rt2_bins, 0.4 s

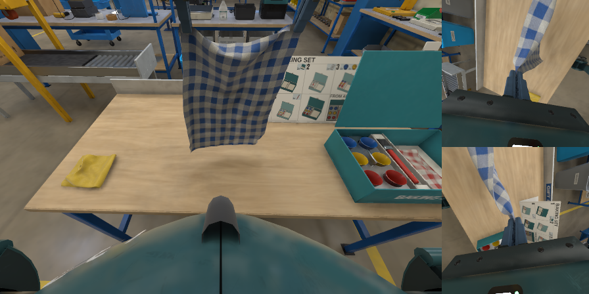R 554 -175 456, 38 2 -93, 93 3 38, 3. L 543 74 458, 37 0 -93, -93 2 -37, 2. Base. Head 0 49. Camera 108 0 551, 66 0 -75, 0 -100 0

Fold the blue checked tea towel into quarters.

0 128 128 128 128 128 128 244 128 128 128 128 128 128 255 128 128 128 128 128
